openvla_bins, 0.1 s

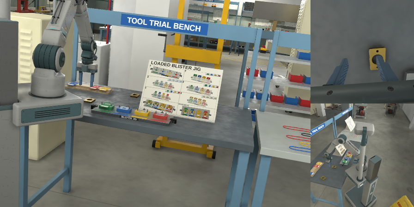R -398 -113 2117, -11 96 26, 97 16 -19, 56. Base. Camera 1423, 11 -96 -26

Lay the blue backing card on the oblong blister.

117 122 147 128 128 128 129 128 128 128
